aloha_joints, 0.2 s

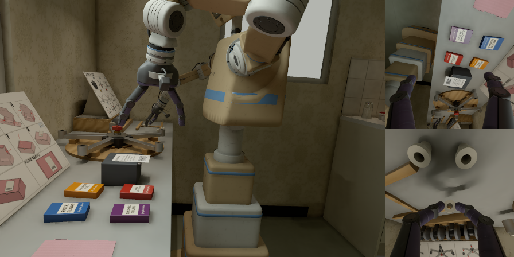R joints 45 85 -69 102 -39 -27 30, 391 -575 832, 48 -23 -85, 42 91 0, 17, tips 0 -17 146, 0 17 146. L joints 158 79 -137 123 -84 29 -30, 288 394 1018, 9 -30 -95, 96 28 0, 126, tips 0 75 146, 0 -74 147. Torso joints 490. Base. Camera 241 1020 1125, -8 -98 -19, -100 7 6
[2.758, 1.383, -2.394, 2.145, -1.469, 0.499, -0.524, 1.00, 0.000, 0.075, 0.146, 0.000, -0.074, 0.147, 0.792, 1.489, -1.198, 1.773, -0.682, -0.465, 0.530, 0.14, 0.000, -0.017, 0.146, 0.000, 0.017, 0.146, 0.490, 0.000, 0.000, 0.000]

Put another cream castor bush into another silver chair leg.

[2.755, 1.378, -2.394, 2.146, -1.465, 0.499, -0.520, 1.00, 0.000, 0.075, 0.146, 0.000, -0.074, 0.147, 0.793, 1.487, -1.198, 1.768, -0.681, -0.462, 0.528, 0.02, 0.000, -0.009, 0.143, 0.000, 0.005, 0.142, 0.490, -0.009, 0.026, 0.000]
